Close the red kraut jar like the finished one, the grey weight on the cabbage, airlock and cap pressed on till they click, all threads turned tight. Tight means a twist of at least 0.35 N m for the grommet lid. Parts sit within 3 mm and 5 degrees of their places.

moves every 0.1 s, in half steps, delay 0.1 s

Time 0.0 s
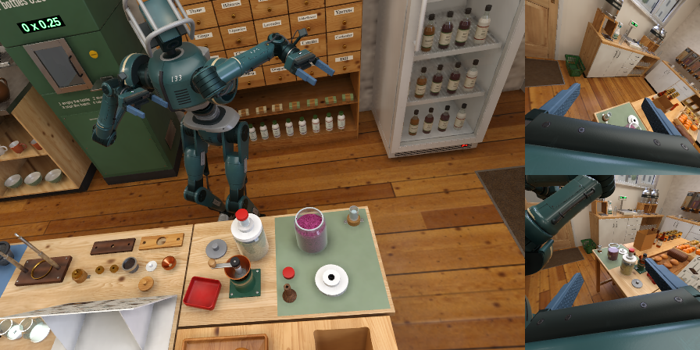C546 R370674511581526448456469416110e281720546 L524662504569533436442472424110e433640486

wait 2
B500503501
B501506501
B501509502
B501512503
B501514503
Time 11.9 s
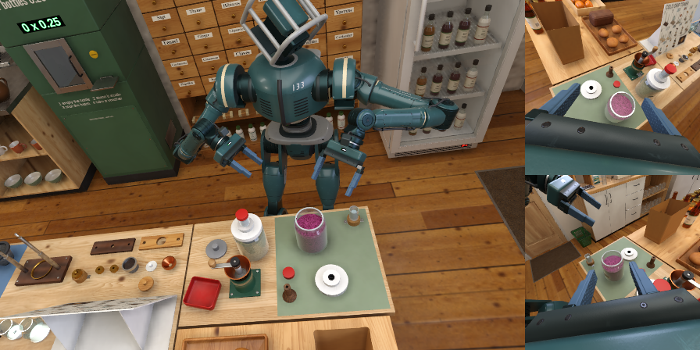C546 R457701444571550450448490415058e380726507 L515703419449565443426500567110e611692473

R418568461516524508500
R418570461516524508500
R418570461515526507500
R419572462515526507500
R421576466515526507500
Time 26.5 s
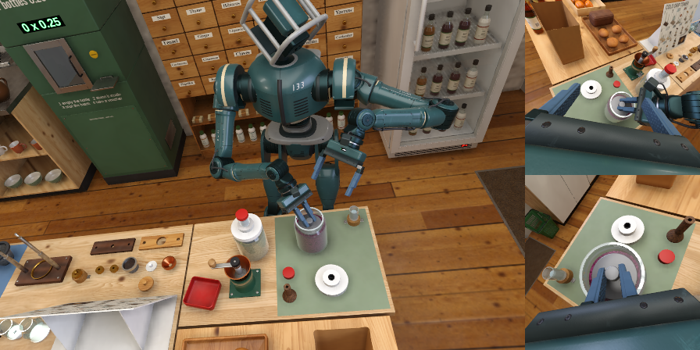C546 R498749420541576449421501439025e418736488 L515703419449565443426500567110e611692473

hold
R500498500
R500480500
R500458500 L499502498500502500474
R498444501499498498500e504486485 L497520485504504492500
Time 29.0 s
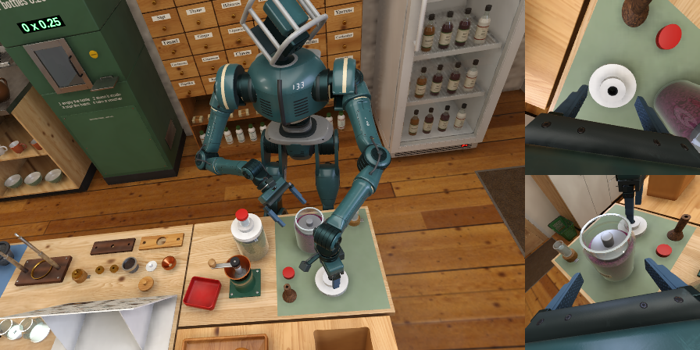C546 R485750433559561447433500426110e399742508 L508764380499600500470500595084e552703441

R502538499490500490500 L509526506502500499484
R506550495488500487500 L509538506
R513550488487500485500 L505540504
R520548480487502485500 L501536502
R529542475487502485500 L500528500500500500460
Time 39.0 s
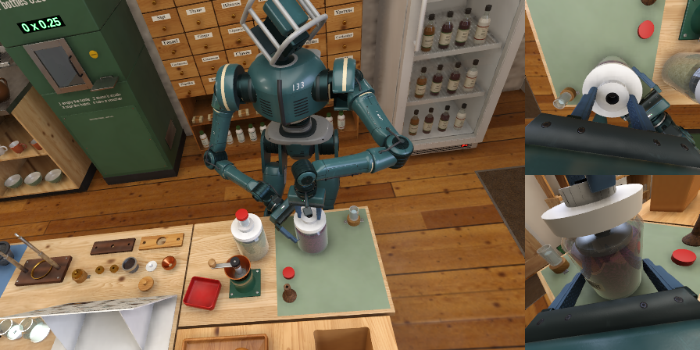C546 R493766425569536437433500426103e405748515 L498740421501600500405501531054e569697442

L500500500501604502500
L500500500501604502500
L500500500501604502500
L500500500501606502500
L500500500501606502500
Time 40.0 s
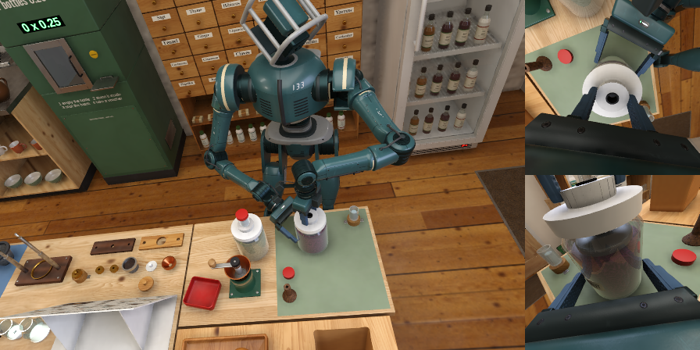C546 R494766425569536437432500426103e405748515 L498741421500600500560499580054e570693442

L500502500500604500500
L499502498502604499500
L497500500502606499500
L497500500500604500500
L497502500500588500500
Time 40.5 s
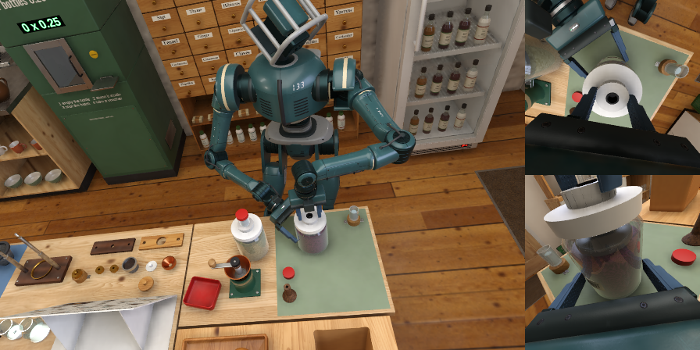C546 R493766425569536437432501426102e406748515 L498741421501600501600499497054e570691442

L497500502502568499500
L497500502500540500500
hold
hold
R504500502500496500510 L495500503502506499515
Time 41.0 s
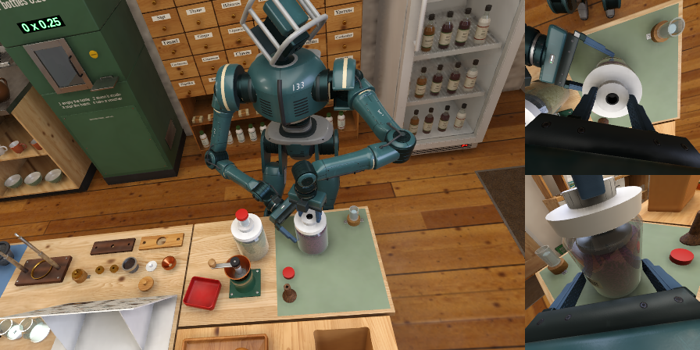C546 R493766424568536436431500427100e406749516 L498741421501600500587499451053e570690441

hold
hold
hold
R498498501 L501496502500500500500
R485490513 L501478502498496501500
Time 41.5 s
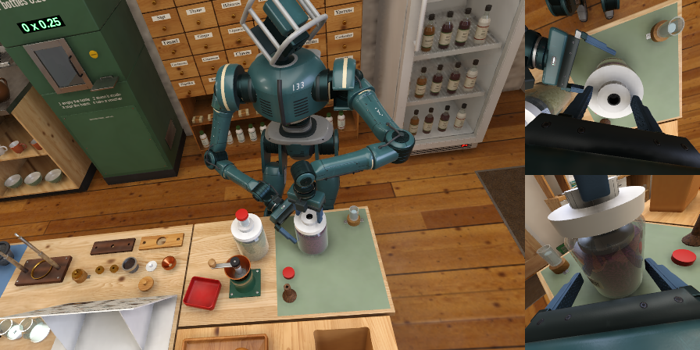C546 R494766425569536437432500426110e406748515 L497741421502600501586499449068e569690441

R470478527 L502458499498488504500
R462470537503500500500 L513450493494458509500
R463464541502498503460 L528454487489428515500
R479456557505494506460 L540460484488414521500
R501450573507492510460 L548464481490412524500
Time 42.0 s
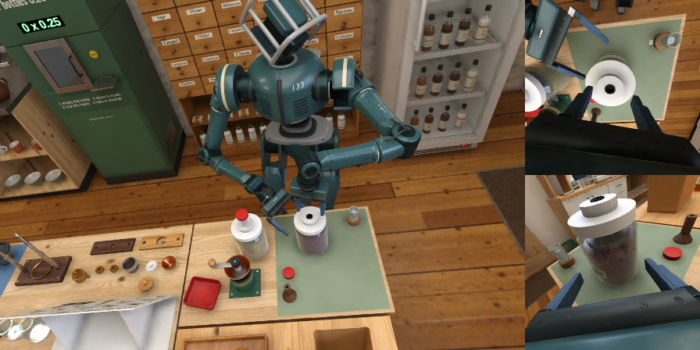C546 R486760432569538438433500426106e398746521 L500731420495600495597503476068e575687443

R536454578508490511465e504506509 L550470481493412527500
R566464571508488511500e533518488 L553474482494412529500
R588474555508488511500e565526468 L554478479499414533500
R601482538507488513500e587526453 L554480479501414536500
R610490519507488513500e600518440 L555480480504416539500
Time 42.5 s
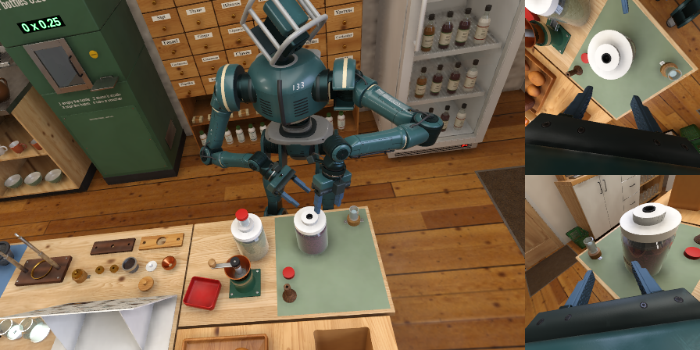C546 R497750450570549447440499420062e402749521 L514723415480596479581528552068e593687453

R611498504509488513500 L555482480506418540500
R608504486509488513500 L556484479509420543500
R604512470508488511500 L556486479511420546500
R595518454508488511500 L556486479513422549500
R581522444508488511500 L555488480515426551500
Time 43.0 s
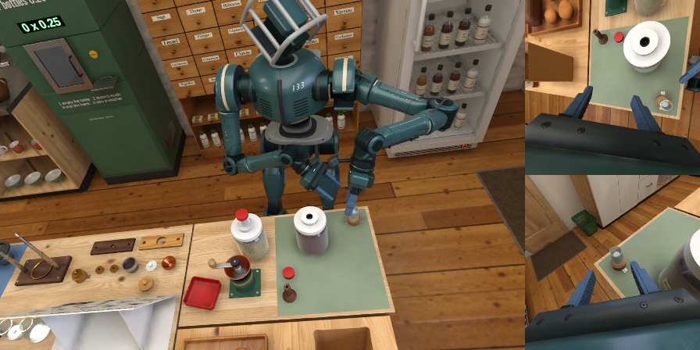C546 R527750450568560459449499414062e429750504 L529719409467587463507541591068e609687469

R558522446506490508500 L555492480517430554500
R535520456503494505500e528468457 L555498480518430556500
R515512472 L547508483518438553500
R502504489 L533516488517452544500
R499500498502500499500 L520512493510472527500
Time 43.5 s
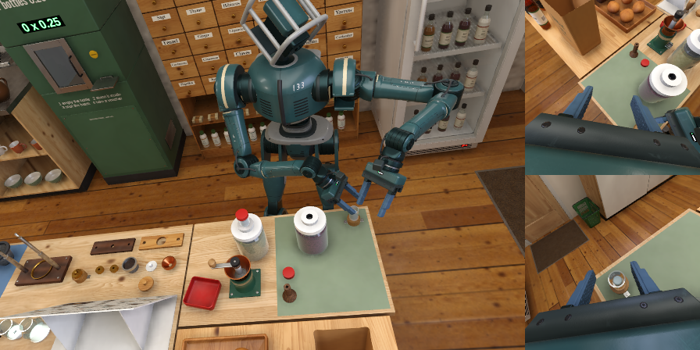C546 R541755438566567467456500410062e442741491 L543718404455574450436512576068e619683487

hold
hold
hold
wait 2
R499502498
hold
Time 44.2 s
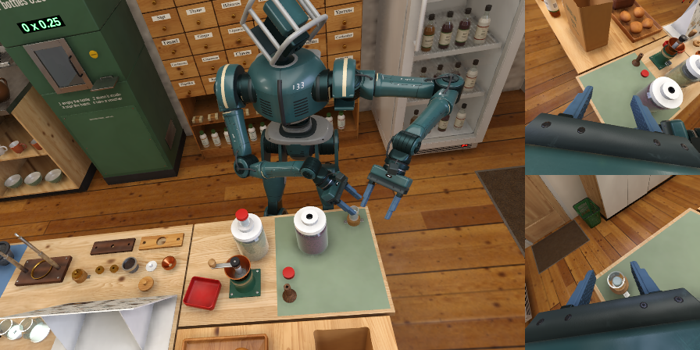C546 R540755438567567468456501410062e442741491 L545719403452571448426500567068e620682490

hold
hold
R500518500498500501485
R500536500
R500548500
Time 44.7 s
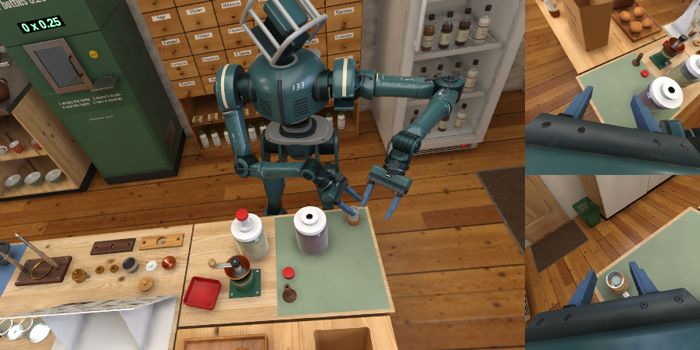C546 R540757438566567467456500410054e441742492 L545719403452571448426500567068e620682490

R500550500
R500544500
R500536500
R500520500
hold
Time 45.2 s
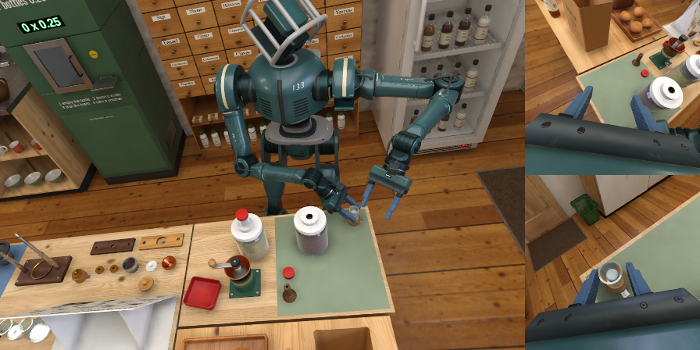C546 R540769438567567467456500410047e441744495 L545719403452571448426500567068e620682490

hold
R498500501500500500460
R500500500500500500460
R500500500500500500460
R500500500500500500464
R500500500
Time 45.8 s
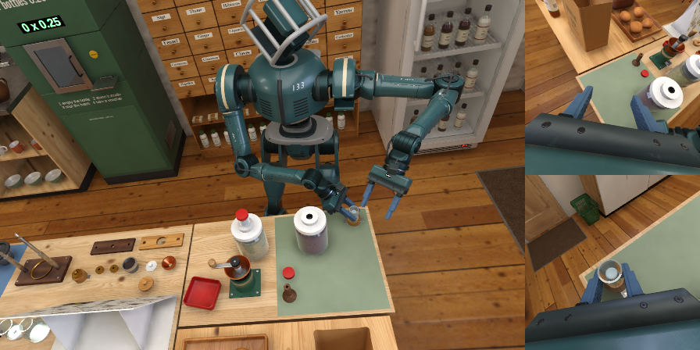C546 R540769438567567467456500410033e441744495 L545719403452571448426500567068e620682490

hold
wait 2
R500482500
R500462500
R499448498
R496438498500502500500
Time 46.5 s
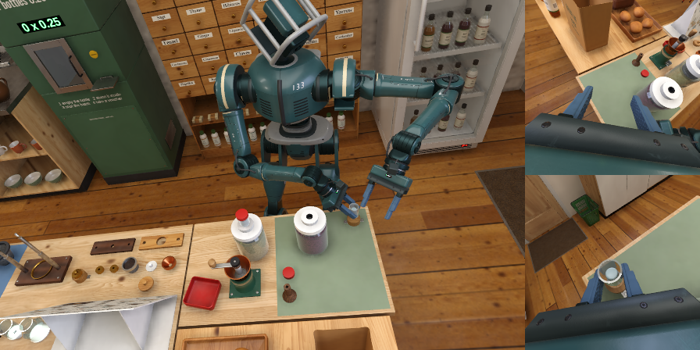C546 R540764438567567467456500410032e441743494 L545719403452571448426500567068e620682490

R484422494500506500500
R470410489500508500500
R457410484500508500500
R446416482500508500500
R433424479500508500500e472482481
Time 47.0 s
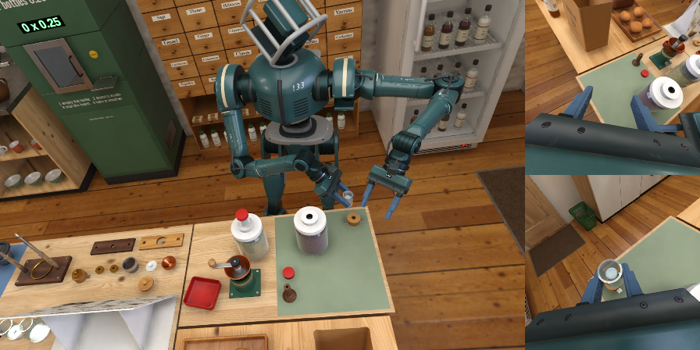C546 R533742435564567463451500413032e439739488 L545719403452571448426500567068e620682490

R428432478500508500500e468484483
R421438476500508500500e461484484
R417448473500508500500e456484487
R414460473500508500500
R416474476500508500500
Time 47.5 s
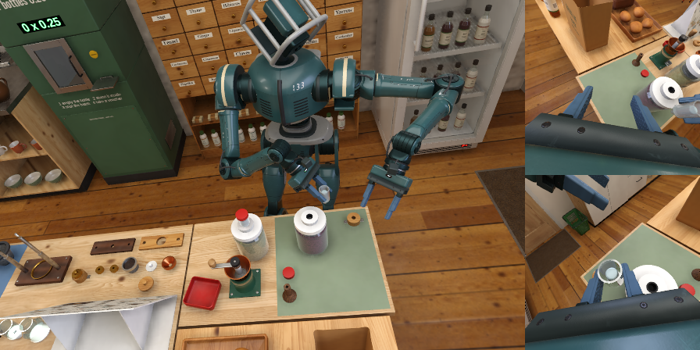C546 R512725429562567458444500417032e429735484 L545719403452571448426500567068e620682490

R437494481500506500500
R462510488
R484512494
R495506496
hold
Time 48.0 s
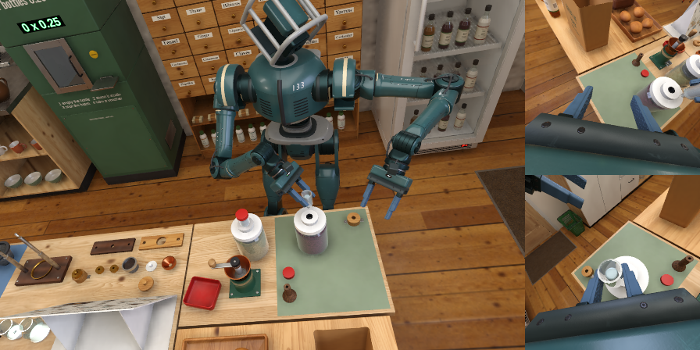C546 R500724425560567456442500419032e419734485 L545719403452571448426500567068e620682490

hold
R500502486500502500500
R499504471
R501506467
R501510474
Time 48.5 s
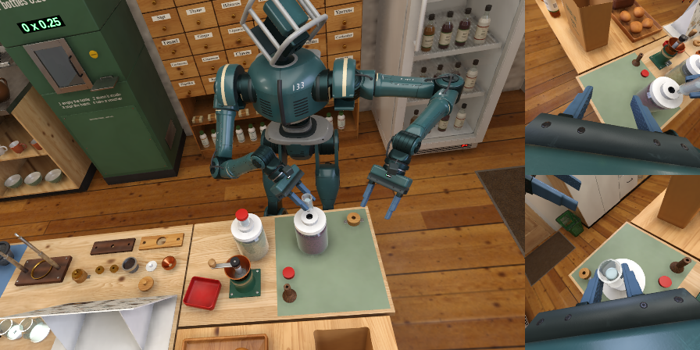C546 R500725421560567456441500419032e420733484 L545719403452571448426500567068e620682490

R500514486
R499514496
R498518501
R498520501
R500518500
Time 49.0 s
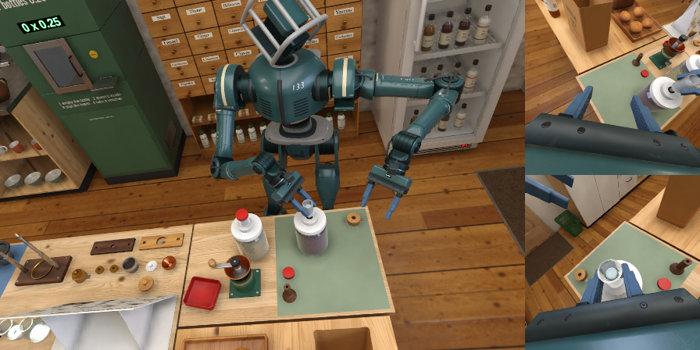C546 R500729419560567456441500419032e420734484 L545719403452571448426500567068e620682490

R500516500
hold
R500504500
hold
hold
R500508500
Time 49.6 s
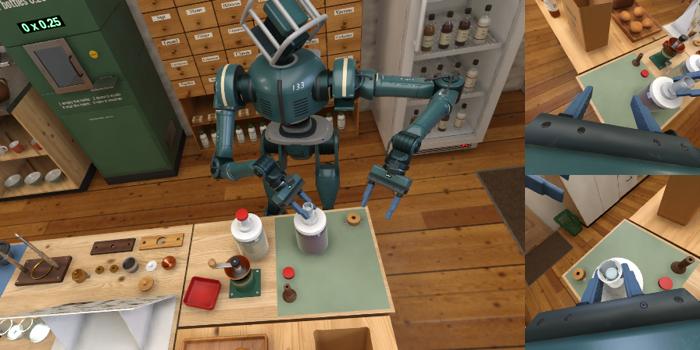C546 R500732419560567456441500419032e419735486 L545719403452571448426500567068e620682490

R501518502e504510509
R500522500e504512512
R500530500
R500540500
R500548500
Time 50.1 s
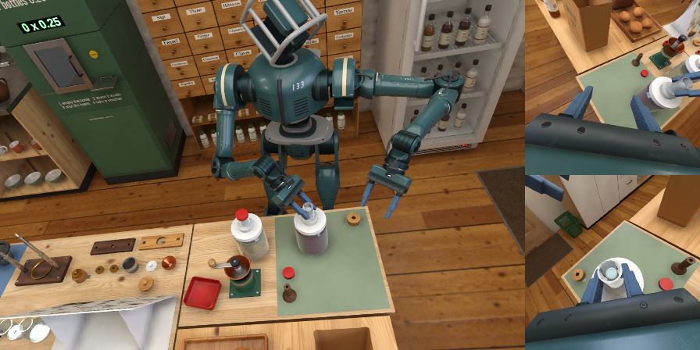C546 R500733419561565454441499419032e420736487 L545719404452570447426500567068e620682490

hold
R500548500
hold
hold
R500534500
R500520500
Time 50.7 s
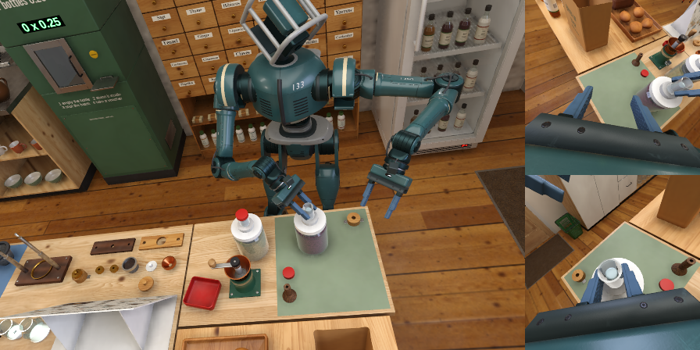C546 R500733419561564454441499419032e419737488 L545719404452570447426500567068e620682490

R498508501
R500498503
R500496503
hold
hold
R500496503502498503519
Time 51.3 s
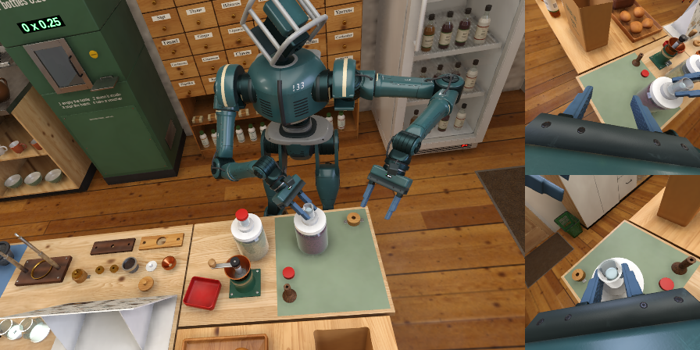C546 R500733419561565455441499420032e419736487 L545719403452571448426500567068e620682490

hold
hold
hold
hold
R500500500
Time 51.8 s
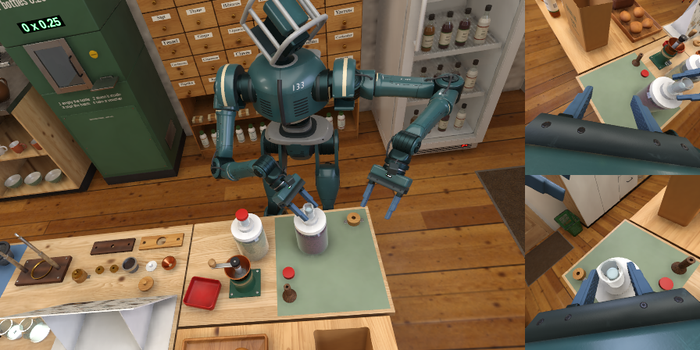C546 R500732419560567456441499419051e420735486 L545719403452571448426500567068e620682490

R495490503
R485472510
R475456513504504502500
R472446513508508501500
R469448498515514504517
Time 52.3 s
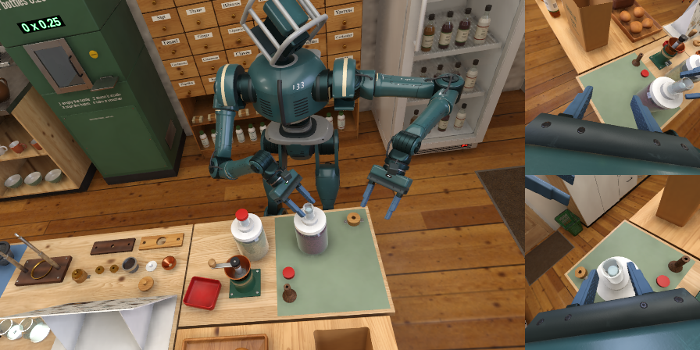C546 R497727421559567456441500420051e418733485 L545719403452571448426500567068e620682490

R463454475519520506500e512460462
R459472450521524509500
R458500434523526508500
R460526430521528509500
R462544434521530509500
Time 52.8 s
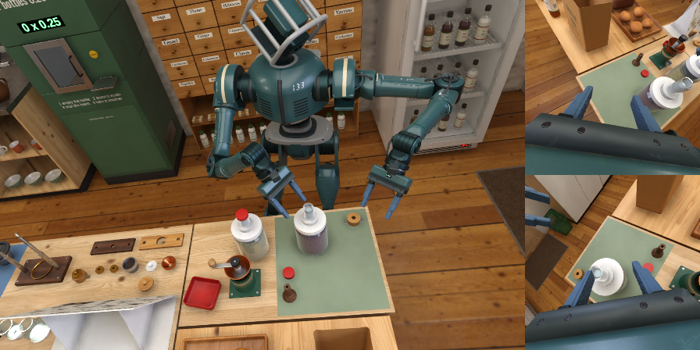C546 R487718412547578459427509433068e420723476 L545719403452571448426500567068e620682490

R468556442520530510500
R473566448518532512500
R476574453517532510500
R479578461515532511500e531498495
R483580470514532512500e528496495
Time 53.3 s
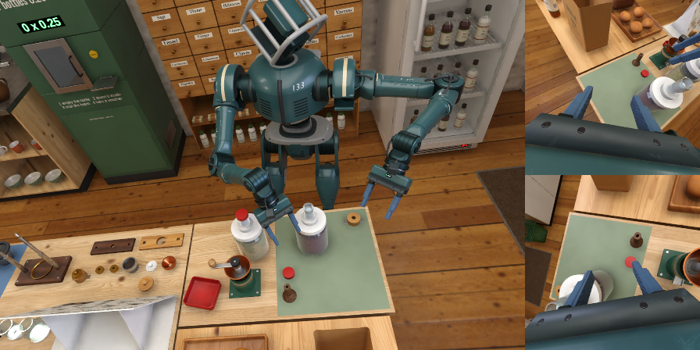C546 R479734397529589464410512458068e424718472 L545719403452571448426500567068e620682490

R485582476514532512500e521488492
R484584482514532512500e519486492
R490584490511532512500e521486492
R493578493508530511500e521486492
R495562496506524508500e521486492
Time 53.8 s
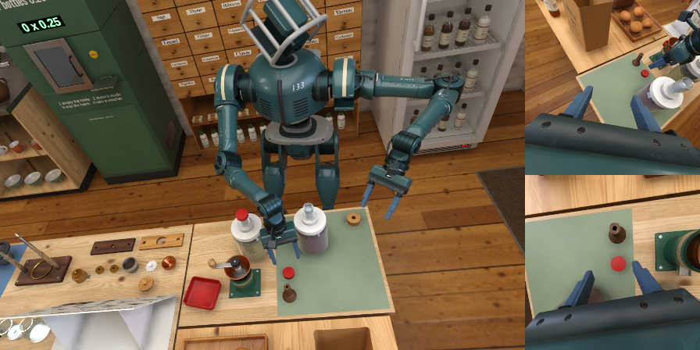C546 R475756391508595471401505488068e431715470 L545719403452571448426500567068e620682490

R494542499505516506500e516490496
R498518501502508503500
hold
hold
hold
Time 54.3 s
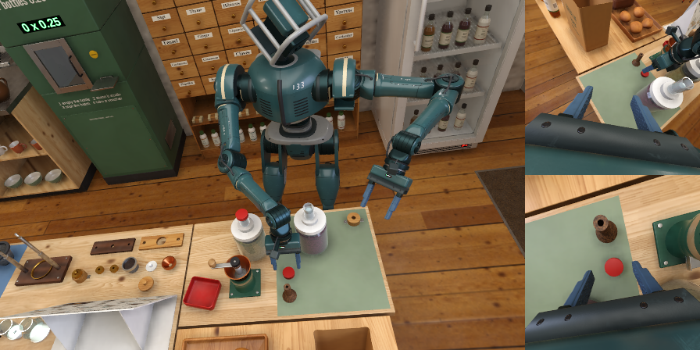C546 R474766390500597474400500502068e435713469 L545719403452571448426500567068e620682490

R499516498500500500496
R499532498500500500486
R500542500
R500542500
R500540500
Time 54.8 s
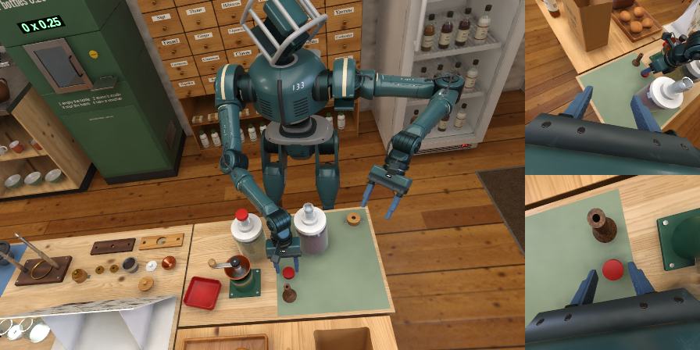C546 R474772390500597474400500502054e436714469 L545719403452571448426500567068e620682490

R500532500
R500516500
hold
hold
R500500500500500500460
R500500500500500500460
